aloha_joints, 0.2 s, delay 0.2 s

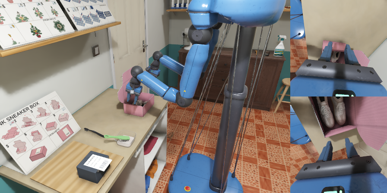R joints -12 5 114 1 -103 105, 495 -127 177, 27 7 -96, 96 -6 26, 42. L joints -3 3 115 4 -103 -79, 492 180 173, 26 -8 -96, 96 12 25, 40. Torso joints 765. Base. Camera -97 1209 807, 38 -80 -46, -91 -42 -3
[-0.049, 0.057, 2.012, 0.072, -1.801, -1.387, 0.42, -0.203, 0.082, 1.993, 0.013, -1.798, 1.828, 0.44, 0.765, 0.000, 0.000, 0.000]

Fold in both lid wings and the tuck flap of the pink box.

[0.109, 0.197, 1.942, 0.380, -1.850, -1.463, 0.42, -0.290, 0.116, 2.127, -0.062, -1.827, 1.479, 0.41, 0.765, 0.000, 0.000, 0.000]
